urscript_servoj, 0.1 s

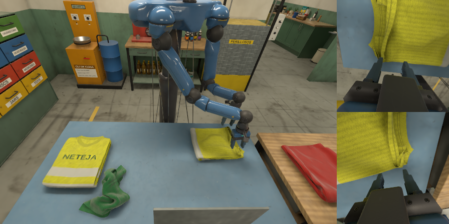R joints -25 34 60 -4 -86 -123, 615 19 905, 15 0 -99, 53 85 8, 55. L joints -11 4 105 6 -108 -20, 444 125 905, -1 -9 -100, -54 -84 8, 55. Torso joints 756. Base. Camera 859 -720 1690, -61 46 -65, 57 82 5
servoj([-0.4373, 0.5973, 1.0432, -0.0647, -1.5076, -2.1444]) # right
rq_move(106) # right
servoj([-0.1893, 0.0620, 1.8356, 0.0974, -1.8836, -0.3484]) # left
rq_move(105) # left
set_torso([0.756])
set_base([0.000, 0.000, 0.0000])

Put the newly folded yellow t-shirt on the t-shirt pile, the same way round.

servoj([-0.4158, 0.5462, 1.1426, -0.0602, -1.5657, -2.1692]) # right
servoj([-0.2572, 0.0371, 1.8780, 0.0748, -1.8800, -0.2882]) # left
set_base([0.000, 0.000, -0.0001])
